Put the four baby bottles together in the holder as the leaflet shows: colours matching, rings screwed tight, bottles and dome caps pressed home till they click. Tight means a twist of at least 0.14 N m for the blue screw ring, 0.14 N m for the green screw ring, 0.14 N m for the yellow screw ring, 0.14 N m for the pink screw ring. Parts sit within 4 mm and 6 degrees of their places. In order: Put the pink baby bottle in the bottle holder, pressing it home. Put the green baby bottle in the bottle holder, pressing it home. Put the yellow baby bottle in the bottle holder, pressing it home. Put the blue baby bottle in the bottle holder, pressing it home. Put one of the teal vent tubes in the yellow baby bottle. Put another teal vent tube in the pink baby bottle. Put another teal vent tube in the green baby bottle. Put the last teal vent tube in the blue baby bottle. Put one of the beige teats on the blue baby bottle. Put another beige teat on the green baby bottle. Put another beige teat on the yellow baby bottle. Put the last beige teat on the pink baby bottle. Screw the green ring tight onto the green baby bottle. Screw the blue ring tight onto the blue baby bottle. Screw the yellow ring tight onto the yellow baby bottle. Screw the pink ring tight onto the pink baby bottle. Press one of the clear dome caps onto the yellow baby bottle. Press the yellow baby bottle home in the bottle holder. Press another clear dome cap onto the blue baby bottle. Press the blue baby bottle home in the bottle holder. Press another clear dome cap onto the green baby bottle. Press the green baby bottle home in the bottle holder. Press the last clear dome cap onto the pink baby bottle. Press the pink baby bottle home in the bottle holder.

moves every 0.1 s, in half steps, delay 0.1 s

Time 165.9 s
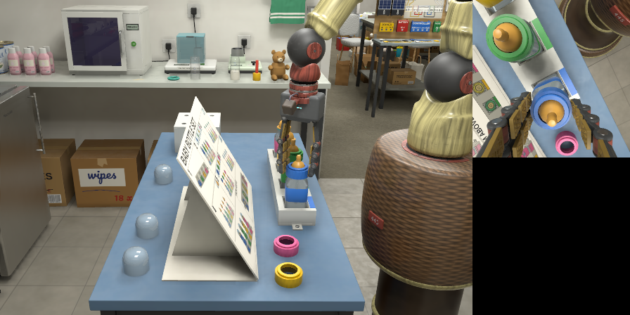C523 R539608500500600500585500448054e606462522

R503502502500548500500
hold
R502496501500506500500
hold
R501494503499498502500
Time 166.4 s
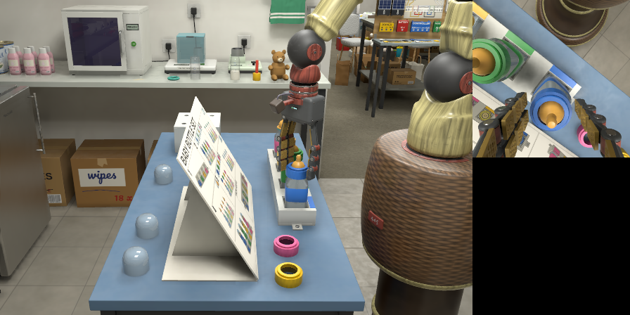C523 R539609500500600501565500424067e605462522

R501494503499486502500
R501494503500470500500
R502496501500454500500
R502498501500440500500
R502498501500418500500
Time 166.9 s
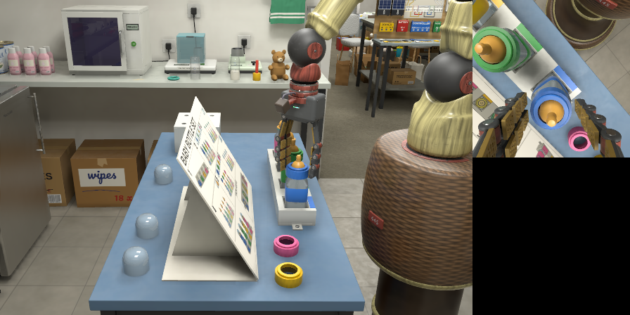C523 R539608500500600500581500442067e606462522

R501496503500398500500
R501496503500388500500
R502496504500386500500
R503498502500386500500
R502498501500386500500
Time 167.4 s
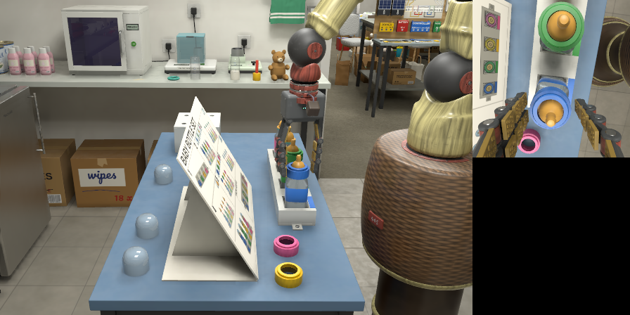C523 R539608500500600500596500527067e606461522

R501498503500386500500
R501496503500386500500
R501496503500386500500
R501498503502386501500
R501498503502386501500
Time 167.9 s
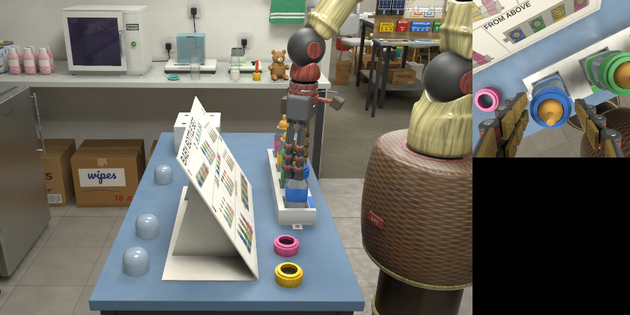C523 R539608500500600500530500595067e606461522

R502498501500388500500
R502496501500388500500
R502498504500386500500
R502498504500386500500
R502498501500386500500
